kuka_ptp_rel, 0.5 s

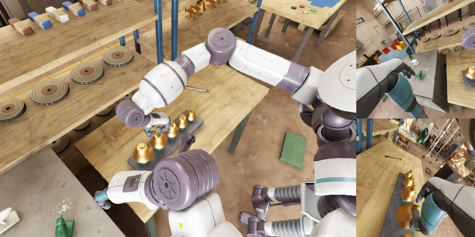R joints 129 9 -113 76 -64 109 12, 713 7 159, -1 1 -100, -65 -76 0, 11, tips 24 36 133, 26 80 135, 8 55 93. L joints 107 75 -44 123 75 -102 54, 593 399 437, 0 -1 -100, -97 -24 0, 119, tips 21 14 152, 30 -130 154, 6 -130 154. Torso joints 437. Base. Camera 445 544 992, 20 -61 -77, -94 -34 3

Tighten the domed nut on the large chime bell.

R: PTP_REL {A1 6.37, A2 4.11, A3 -3.36, A4 20.63, A5 -26.99, A6 -11.40, A7 -40.03}
R: GRIP(11.0)
L: PTP_REL {A1 0.28, A2 -0.09, A3 0.18, A4 -0.08, A5 0.11, A6 -0.25, A7 -0.06}
SET_torso({t1 -1.9})
